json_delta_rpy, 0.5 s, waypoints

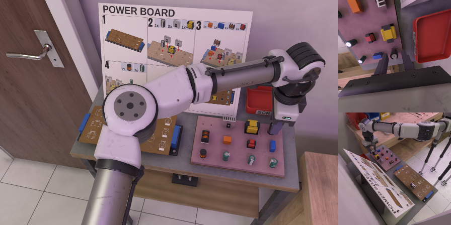R 853 -111 55, 1 0 -100, 95 31 1, 36. Camera 376 -95 675, 49 33 -80, 49 -87 -6

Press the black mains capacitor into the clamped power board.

{"arm": {"position": {"x": -0.1, "y": 0.0, "z": -22.3}, "grip": 0.09}}
